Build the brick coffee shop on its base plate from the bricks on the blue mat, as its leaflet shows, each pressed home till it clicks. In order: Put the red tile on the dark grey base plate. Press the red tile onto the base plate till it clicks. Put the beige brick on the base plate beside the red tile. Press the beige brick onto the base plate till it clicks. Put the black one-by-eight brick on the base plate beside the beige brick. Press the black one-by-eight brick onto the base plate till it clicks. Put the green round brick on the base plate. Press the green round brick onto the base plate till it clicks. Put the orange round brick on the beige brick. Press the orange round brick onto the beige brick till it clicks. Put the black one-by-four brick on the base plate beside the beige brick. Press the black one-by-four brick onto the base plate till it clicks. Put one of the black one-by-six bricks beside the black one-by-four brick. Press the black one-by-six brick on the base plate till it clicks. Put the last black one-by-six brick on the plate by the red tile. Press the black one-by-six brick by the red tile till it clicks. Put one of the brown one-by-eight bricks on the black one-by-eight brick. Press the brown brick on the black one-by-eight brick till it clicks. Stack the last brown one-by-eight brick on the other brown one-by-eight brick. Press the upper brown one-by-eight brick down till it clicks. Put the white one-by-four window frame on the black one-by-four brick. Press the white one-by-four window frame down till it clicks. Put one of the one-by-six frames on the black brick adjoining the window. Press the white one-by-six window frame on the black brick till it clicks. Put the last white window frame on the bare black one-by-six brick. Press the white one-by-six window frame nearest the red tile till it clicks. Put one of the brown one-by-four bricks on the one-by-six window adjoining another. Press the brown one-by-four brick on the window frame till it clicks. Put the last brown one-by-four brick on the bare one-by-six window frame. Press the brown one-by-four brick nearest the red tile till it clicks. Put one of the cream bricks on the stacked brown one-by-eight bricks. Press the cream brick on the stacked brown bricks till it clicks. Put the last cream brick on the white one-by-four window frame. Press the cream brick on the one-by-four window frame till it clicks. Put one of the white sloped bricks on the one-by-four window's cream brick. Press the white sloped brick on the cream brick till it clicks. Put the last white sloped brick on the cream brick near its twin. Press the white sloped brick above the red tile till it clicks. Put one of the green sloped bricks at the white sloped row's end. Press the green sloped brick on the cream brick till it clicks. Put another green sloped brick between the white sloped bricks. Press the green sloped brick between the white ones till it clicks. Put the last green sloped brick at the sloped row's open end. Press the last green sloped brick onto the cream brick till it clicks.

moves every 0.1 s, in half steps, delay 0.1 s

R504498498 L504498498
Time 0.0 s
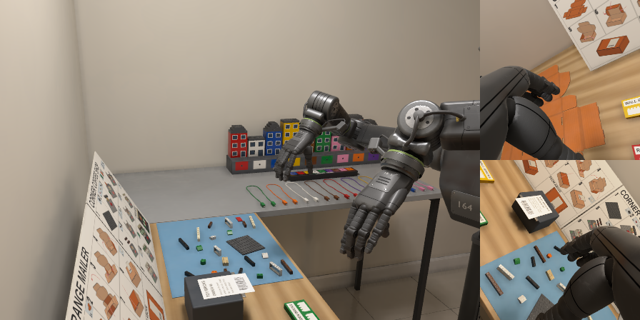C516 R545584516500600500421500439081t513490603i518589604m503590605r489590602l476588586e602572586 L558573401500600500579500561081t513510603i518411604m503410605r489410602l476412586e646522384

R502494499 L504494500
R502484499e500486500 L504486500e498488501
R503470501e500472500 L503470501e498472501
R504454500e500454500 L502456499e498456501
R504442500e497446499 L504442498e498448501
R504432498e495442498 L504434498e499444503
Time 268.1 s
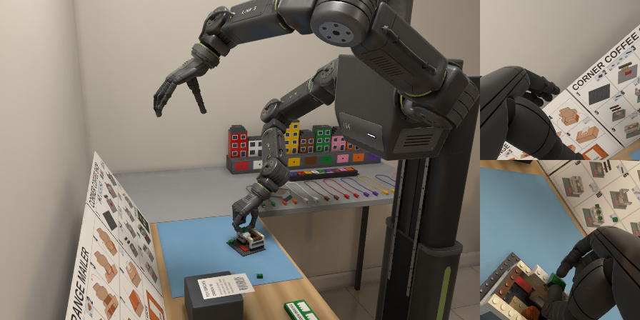C516 R509635531486599501419489443006t515525590i515549593m506537554r492535548l482535544e540562613 L473535479500600500596500528081t513510603i518411604m503410605r489410602l476412586e550484431

R503500497
R503500497494500496500
R504500498487500490500
R501500502479500487500
R501500502479500485500
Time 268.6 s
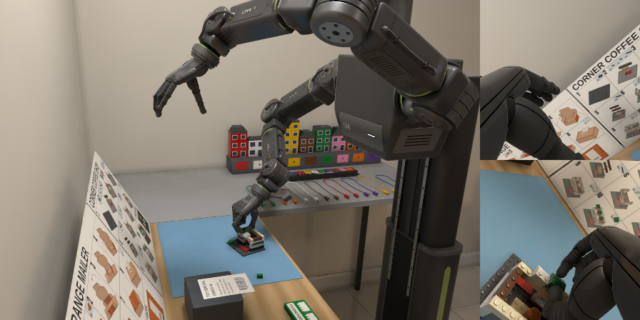C516 R509635531488599498418489443006t514525591i515549592m506537554r492536548l482535544e540562613 L473535479500600500596500528081t513510603i518411604m503410605r489410602l476412586e549484431

R501500502483500490500
hold
hold
hold
hold
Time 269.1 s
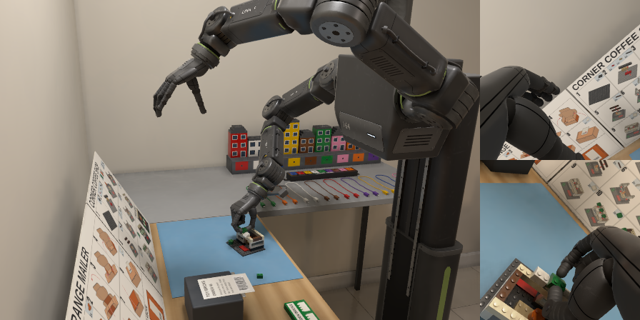C516 R509635531494599487418488445006t514525591i515549592m506537554r492536548l482535544e541559615 L473535479500600500596500528081t513510603i518411604m503410605r489410602l476412586e550484431

R502504499500504496500
R502508499501508491500
R501508497
R501506497
R501502497500502500500
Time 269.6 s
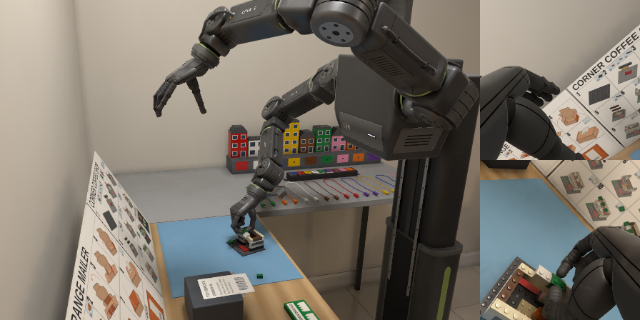C516 R509637531498599488415492447006t514525591i515549592m506537554r492536548l482535544e541560615 L473535479500600500596500528081t513510603i518411604m503410605r489410602l476412586e550484431

hold
hold
hold
R502500499
hold
hold
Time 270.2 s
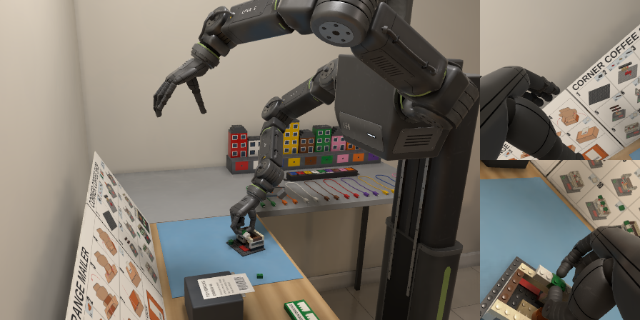C516 R509637531498599488415491448006t514525591i515549592m506537554r492536548l482535544e541560615 L473535479500600500596500528081t513510603i518411604m503410605r489410602l476412586e550484431

hold
R502500499t500502499i501497498
R502502499t500499500i500499500
R502500499i500501500
R502498499t500498500i500502500
R502496499t500497500i500503500
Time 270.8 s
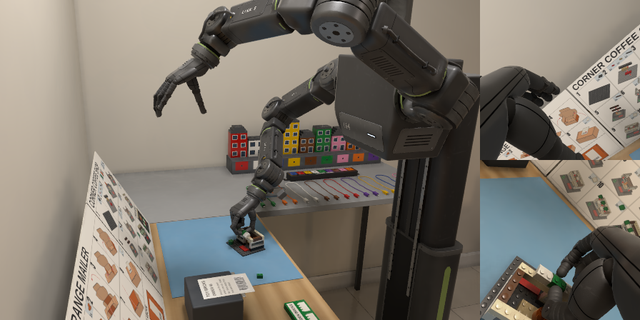C516 R509637531498599488415491448007t514524591i515549592m506537554r492536548l482535544e541561614 L473535479500600500596500528081t513510603i518411604m503410605r489410602l476412586e549484431

R502492499t500497500i500504500
R502482499t500495500i499508499m500499503r500498502l500499502
R504472498t500498500m500500505r500498503l500499503
R504476498m500499506r500499505l501498504
Rm500500505r500500504l501499503
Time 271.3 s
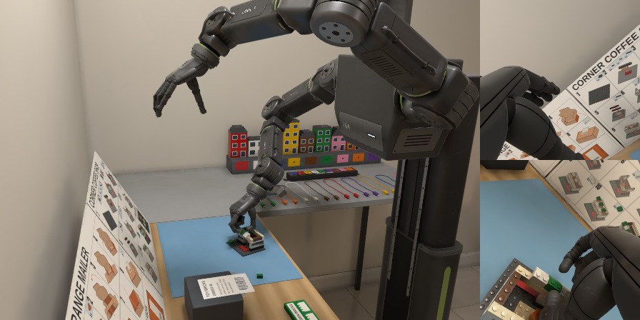C516 R509635531498599488415491448015t514519591i515557591m506537557r492534549l482534545e541559615 L473535479500600500596500528081t513510603i518411604m503410605r489410602l476412586e550484431

R502494499r500500503l501499503
hold
Rr500500502
Rm500500501l500500501
R504498498502500499500t500505500i500495500
R504498498508500499500
R504496500512500497500
